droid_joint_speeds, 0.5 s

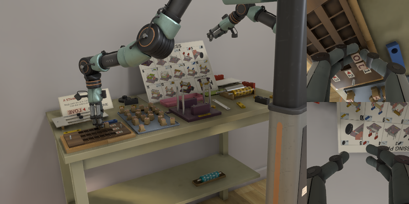R joints -25 2 140 0 -61 -87, 454 -242 298, 82 -1 -58, 2 100 1, 29, tips 0 -24 146, 12 22 147, -12 22 147. L joints 15 28 60 26 -82 122, 443 483 40, -8 2 -100, 72 -69 -8, 5, tips 0 12 145, 12 -7 144, -12 -14 146. Torso joints 930. Base. Camera -606 1045 479, 74 -60 -30, -64 -76 -7

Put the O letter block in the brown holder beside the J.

[0.00, 0.01, 0.00, 0.00, 0.00, 0.00, 0.77, 0.000, 0.000, 0.000, 0.000, 0.000, 0.000, 0.000, 0.000, 0.000, -0.03, 0.02, 0.08, 0.02, -0.05, 0.02, 0.91, 0.000, 0.019, 0.005, 0.000, -0.006, 0.000, 0.000, -0.027, 0.008, 0.000, 0.000, 0.000, 0.000]
